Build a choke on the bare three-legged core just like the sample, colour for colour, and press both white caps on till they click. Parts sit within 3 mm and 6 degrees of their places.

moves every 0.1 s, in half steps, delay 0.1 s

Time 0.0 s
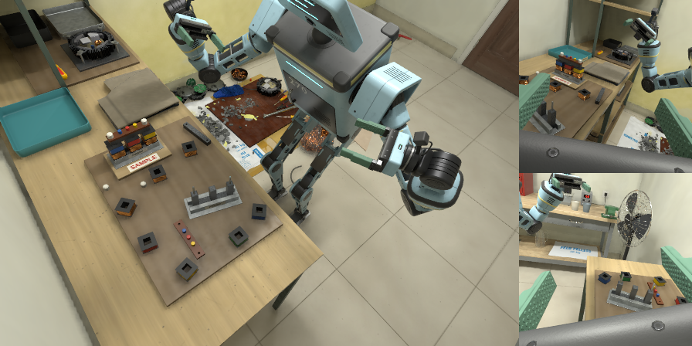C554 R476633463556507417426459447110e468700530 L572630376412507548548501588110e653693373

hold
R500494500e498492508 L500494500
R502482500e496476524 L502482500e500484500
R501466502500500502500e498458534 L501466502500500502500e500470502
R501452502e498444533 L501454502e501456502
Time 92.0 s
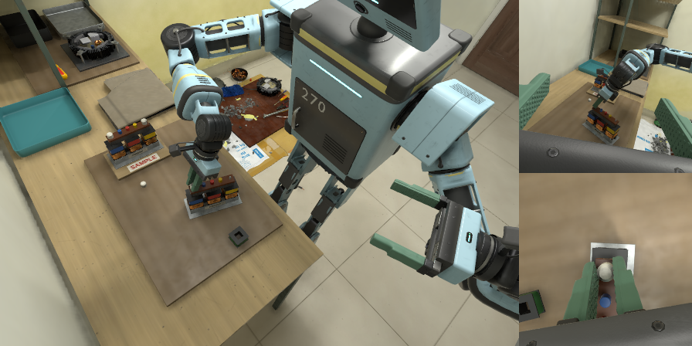C554 R471689369470593477439500579017e457627452 L564599307414507550551502586110e646659306

R500510500e499498498
R500512500
R500518500
R500520500
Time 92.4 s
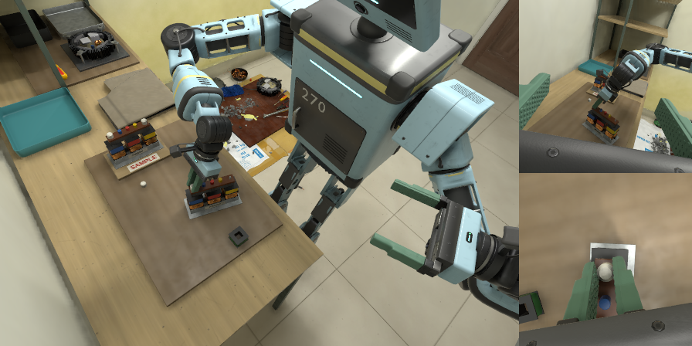C554 R471690369470592477439500579017e457627452 L564599307414507550551502586110e646660306

hold
hold
R500508500
R500498500
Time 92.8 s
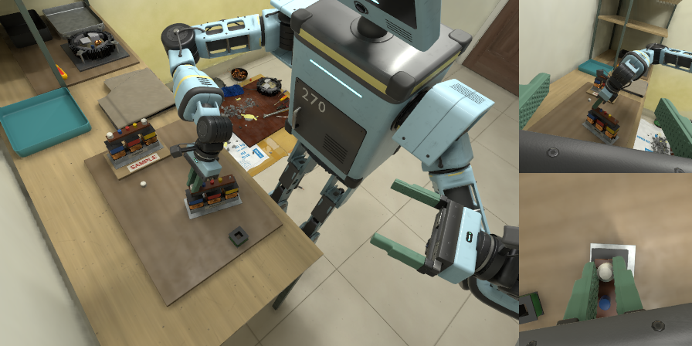C554 R471690369469592476439500579017e457627452 L564600307414507550551501586110e646660306

R500496500
hold
hold
hold
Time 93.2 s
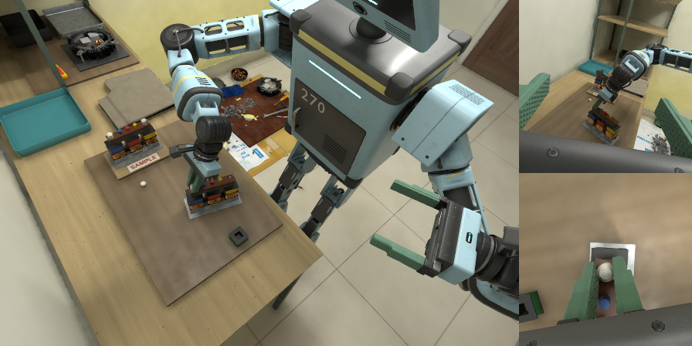C554 R471690369470593477439500579017e457628452 L564599307414507550551502586110e646660306

R500498500500500500510
R500500500
hold
hold
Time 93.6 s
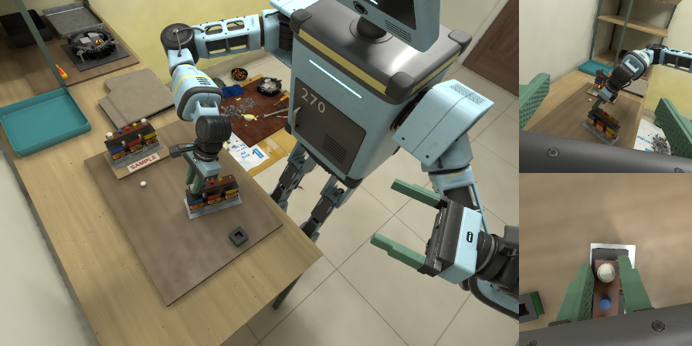C554 R471690369470593477439500579027e457627452 L564599307414507550551502586110e646659306

hold
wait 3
R498482501
R488468505
R461480515500498500500
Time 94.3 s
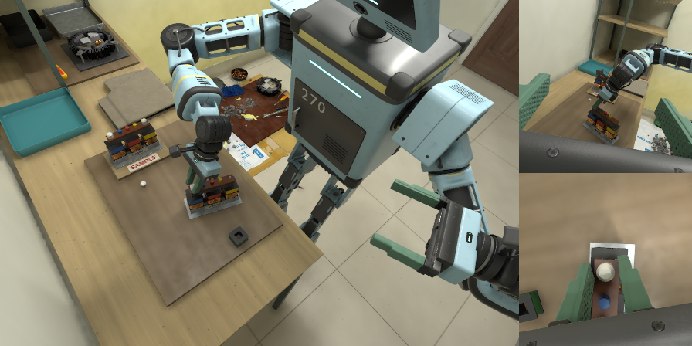C554 R471689369470593477439500579027e457627452 L564599307414507550551502586110e646660306

R434504527500498498505
R416520533500498498500
R413526535500496498503e496498549
R416532533
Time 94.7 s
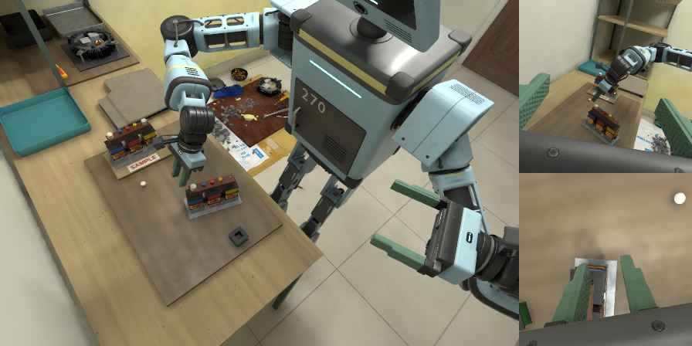C554 R459688374471593477438500578032e456626461 L564599307414507550551502586110e646660306

R414532533500496500504
R416536533502496500500
R418540534
R425546529500498500500
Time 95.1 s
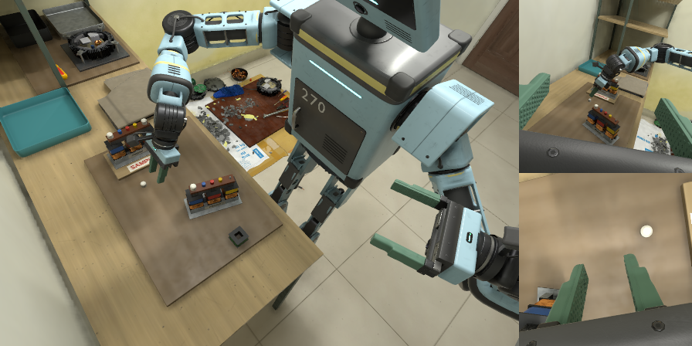C554 R440695381473593477435500576039e456627469 L564599307414507550551502586110e646660306

R436548526500496498500
R456548518
R477542509
R493526502
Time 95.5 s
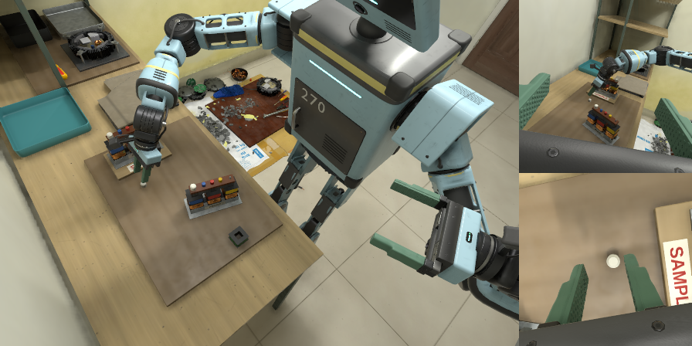C554 R427704386474594477434500575039e456631471 L564599307414507550551502586110e646660306

hold
hold
R500518500
R500536500e502510490
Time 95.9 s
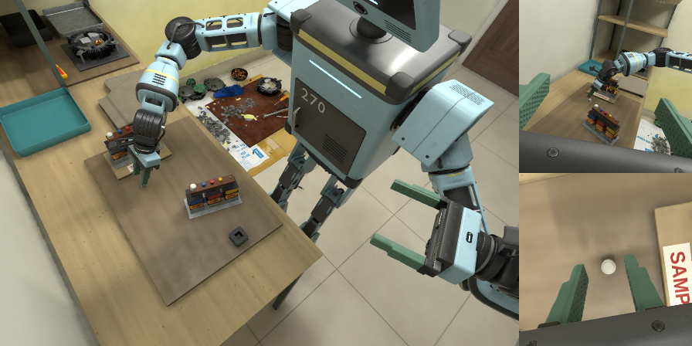C554 R425708387474594477434500575039e457632471 L564599307414507550551502586110e646660306

R502544500
R500536500
R500524502
R500508500
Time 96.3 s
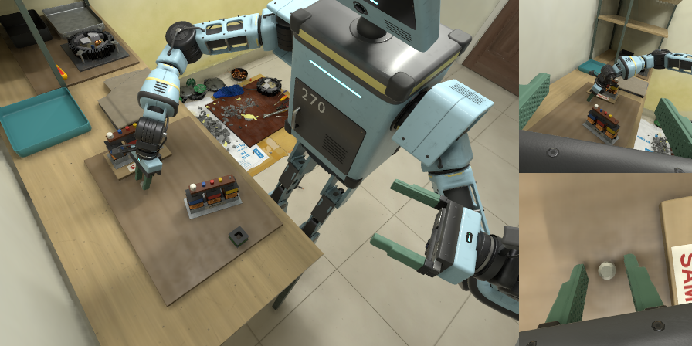C554 R426716387474594477434500575039e457635469 L564599307414507550551502586110e646660306

hold
R500500500500500500470
hold
hold
